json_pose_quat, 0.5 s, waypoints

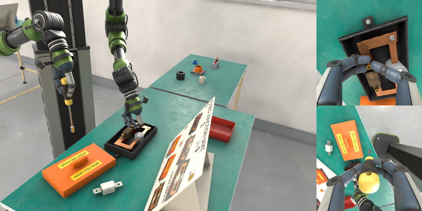R 296 -64 267, 0 0 -100, -96 -27 0, 22, tips 0 -21 145, 12 16 146, -12 19 145. L 298 198 37, 0 0 -100, 97 24 0, 2, tips 0 11 130, 12 -6 131, -12 -11 131. Base. Camera 1154 -188 685, -75 44 -49, 48 87 6
{"right": {"position": [0.296, -0.064, 0.267], "rotation": [0.000, 0.798, -0.603, 0.001], "gripper": 0.022, "thumb": [0.000, -0.021, 0.145], "index": [0.012, 0.016, 0.146], "middle": [-0.012, 0.019, 0.145]}, "left": {"position": [0.298, 0.198, 0.037], "rotation": [0.001, -0.618, -0.786, 0.001], "gripper": 0.002, "thumb": [0.000, 0.011, 0.130], "index": [0.012, -0.006, 0.131], "middle": [-0.012, -0.011, 0.131]}, "base": [0.000, 0.000, 0.000]}

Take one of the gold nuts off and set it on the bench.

{"right": {"gripper": 0.007, "thumb": [0.000, 0.006, 0.133], "index": [0.012, -0.005, 0.137], "middle": [-0.012, -0.004, 0.135]}, "left": {"position": [0.298, 0.198, 0.044], "gripper": 0.001, "thumb": [0.000, 0.007, 0.127], "index": [0.012, -0.006, 0.129], "middle": [-0.012, -0.007, 0.130]}}
